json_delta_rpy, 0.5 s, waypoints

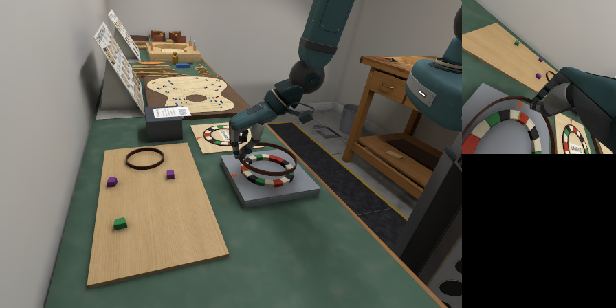R 513 194 82, 9 3 -99, 92 37 10, 0, tips 15 41 124, 16 53 126, 6 45 62. Base. Camera 376 767 429, 23 -83 -51, -95 -31 6

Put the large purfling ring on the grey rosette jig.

{"arm": {"position": {"x": -7.7, "y": -10.5, "z": -5.2}, "rotation": {"roll": -0.1, "pitch": 0.0, "yaw": -0.6}, "thumb": {"thumb_x": 1.1, "thumb_y": 12.5, "thumb_z": -4.3}, "index": {"index_x": 2.2, "index_y": -12.8, "index_z": -4.8}, "middle": {"middle_x": 0.0, "middle_y": 0.0, "middle_z": -0.2}}, "base": {"forward": 0.1, "left": 0.0, "turn_left": 0.0}}
